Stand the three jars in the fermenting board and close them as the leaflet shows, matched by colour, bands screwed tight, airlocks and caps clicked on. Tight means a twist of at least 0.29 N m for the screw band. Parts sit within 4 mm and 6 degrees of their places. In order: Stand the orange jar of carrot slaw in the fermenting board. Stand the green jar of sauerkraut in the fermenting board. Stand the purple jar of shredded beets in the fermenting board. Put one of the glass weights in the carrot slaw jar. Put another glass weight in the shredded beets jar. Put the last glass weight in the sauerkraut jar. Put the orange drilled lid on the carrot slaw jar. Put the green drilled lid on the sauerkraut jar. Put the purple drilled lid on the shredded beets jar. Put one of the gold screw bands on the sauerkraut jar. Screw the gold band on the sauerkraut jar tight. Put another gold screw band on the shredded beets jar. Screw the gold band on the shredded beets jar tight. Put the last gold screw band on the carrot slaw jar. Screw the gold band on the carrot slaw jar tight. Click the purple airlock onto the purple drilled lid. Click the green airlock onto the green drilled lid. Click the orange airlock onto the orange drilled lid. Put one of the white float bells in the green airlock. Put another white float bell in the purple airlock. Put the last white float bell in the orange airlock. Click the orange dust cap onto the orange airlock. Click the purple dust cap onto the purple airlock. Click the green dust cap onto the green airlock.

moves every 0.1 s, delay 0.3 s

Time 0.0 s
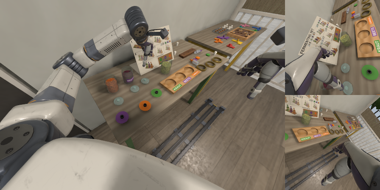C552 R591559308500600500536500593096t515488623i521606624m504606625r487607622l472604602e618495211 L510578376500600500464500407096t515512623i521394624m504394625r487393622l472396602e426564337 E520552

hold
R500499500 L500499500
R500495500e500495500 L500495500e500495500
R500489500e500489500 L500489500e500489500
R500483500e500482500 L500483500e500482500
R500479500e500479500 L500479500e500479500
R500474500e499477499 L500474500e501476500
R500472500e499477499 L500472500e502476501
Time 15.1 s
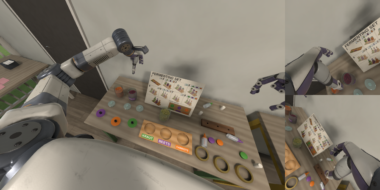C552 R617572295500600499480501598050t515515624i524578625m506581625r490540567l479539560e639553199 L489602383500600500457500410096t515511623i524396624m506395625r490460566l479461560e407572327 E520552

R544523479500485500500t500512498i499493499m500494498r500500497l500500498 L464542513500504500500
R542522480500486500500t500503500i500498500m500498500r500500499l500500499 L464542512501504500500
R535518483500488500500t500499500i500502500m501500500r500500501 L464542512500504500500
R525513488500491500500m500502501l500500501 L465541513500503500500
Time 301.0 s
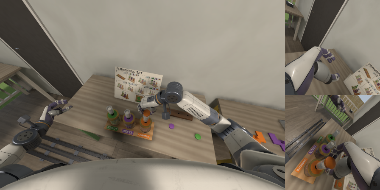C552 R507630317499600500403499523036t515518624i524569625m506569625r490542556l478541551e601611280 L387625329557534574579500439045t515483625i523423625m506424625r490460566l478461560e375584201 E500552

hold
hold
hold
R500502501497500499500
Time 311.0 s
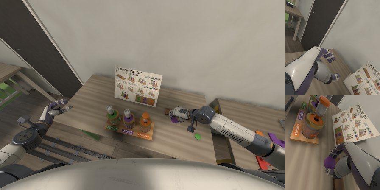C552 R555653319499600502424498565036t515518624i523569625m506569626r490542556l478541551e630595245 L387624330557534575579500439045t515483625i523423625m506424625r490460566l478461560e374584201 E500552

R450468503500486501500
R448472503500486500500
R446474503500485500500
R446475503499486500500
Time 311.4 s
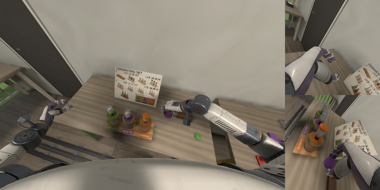C552 R538638320498600501415498552036t515518624i523569625m506569626r490543556l478541551e623602258 L387624330557534575579500439045t515483625i523423625m506424625r490460566l478461560e374584201 E500552

R446475503499486500500
R446474502500486500500
R446475502500485500500e450502543
R446476502500485501500e448498541
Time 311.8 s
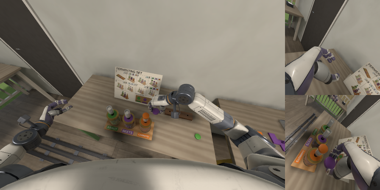C552 R517627322499600500406498534036t515518624i523569625m506569626r490543556l478541551e607608277 L387624330557534575579500439045t515483625i523423625m506424625r490460566l478461560e374584201 E500552

R445480502500485501500e447495537
R443486503500485500500
R448502503500486500500
R457522502500489501500
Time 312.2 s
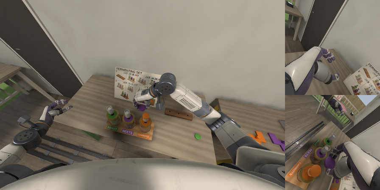C552 R495618323498600500401498514036t515518624i523569625m506569626r490543556l478541551e587607294 L387624330557534575579500439045t515483625i523423625m506424625r490460566l478461560e374584201 E500552

R474535501500493501500
R488536500t500513498m500494498
R498527500
R501514500
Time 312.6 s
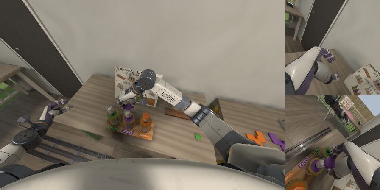C552 R478626324499600499400499498036t515518624i523569625m506569626r490543556l478541551e573607299 L387624330557534574579500439045t515483625i523423625m506424625r490460566l478461560e375584201 E500552

R501504500
hold
R500500500
R500501501500500499500
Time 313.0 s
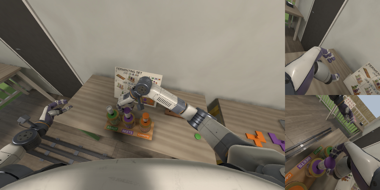C552 R477631324498600500400498498036t514518624i523569625m507569626r490543556l478541551e572610297 L387624330557534574579500439045t515483625i523423625m506424625r490460566l478461560e374584201 E500552

R497503502497500496500
R494505503495500493500
R494506502495500495500
R498506501
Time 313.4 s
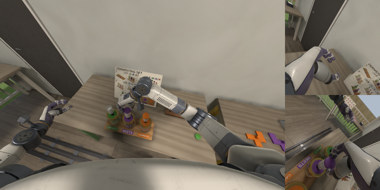C552 R477632324500600499400500498036t514518624i523569625m507569626r490543556l478541551e571610297 L387624330557534574579500439045t515483625i523423625m506424625r490460566l478461560e374584201 E500552

R501504499
R503502497501500500500
R503502497503500502500
R502502498505500504500
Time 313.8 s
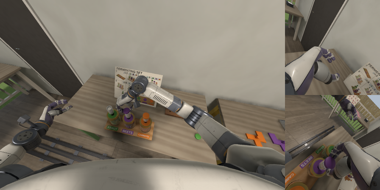C552 R476634324504600494400504497036t514518624i523569625m507569626r490543556l478541551e569609299 L387624330557534574579500439045t515483625i523423625m506424625r490460566l478461560e375584201 E500552

R501503498506500506500
R501503499506500506500
R501502499
hold
